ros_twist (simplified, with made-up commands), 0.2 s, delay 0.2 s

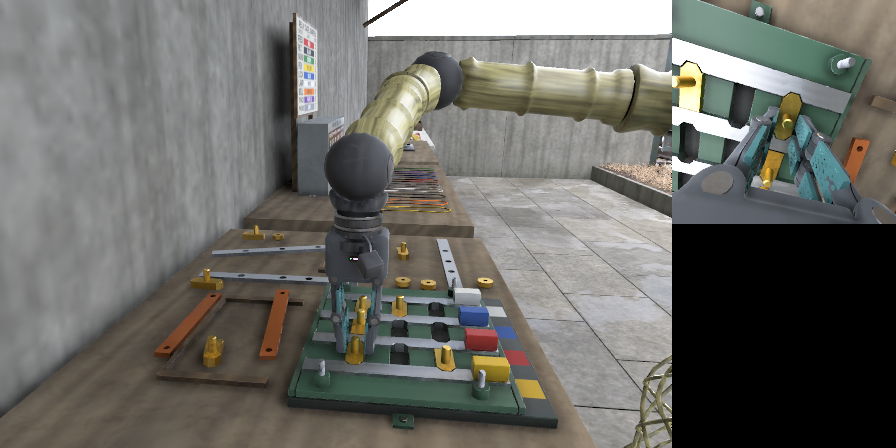R 797 51 49, 0 1 -100, 97 -25 0, 24. Base. Camera 907 664 373, -13 -96 -26, -99 13 1

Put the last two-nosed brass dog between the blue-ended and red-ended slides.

twist: {linear: {x: 0.033, y: -0.043, z: 0.108}, angular: {x: 0.00, y: 0.00, z: -0.18}}
gripper: {position: 0.024}
cmd_vel: {linear: {x: 0.000, y: 0.000}, angular: {z: 0.00}}
